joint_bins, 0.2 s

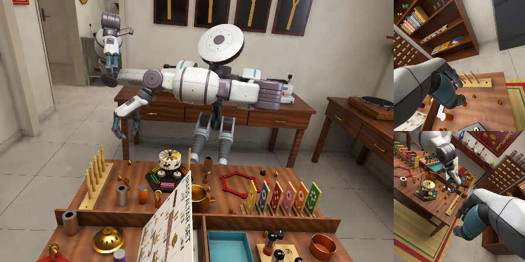R joints 9 81 83 124 108 -103 13, 422 -477 1153, 0 0 -100, 94 34 0, 24, tips 21 35 153, 30 80 155, 6 81 154. L joints 141 9 -91 97 77 -64 49, 682 -289 976, 0 0 -100, -70 71 1, 24, tips 21 -36 153, 30 -80 155, 6 -80 154. Torso joints 266. Base. Camera 1547 154 1475, -88 -15 -44, -21 97 8

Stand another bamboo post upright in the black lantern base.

128 128 127 128 128 128 128 52 128 128 128 128 128 128 128 128 128 120 107 132 95 143 137 84 51 128 128 128 128 128 128 128 128 128 129 128 128 128
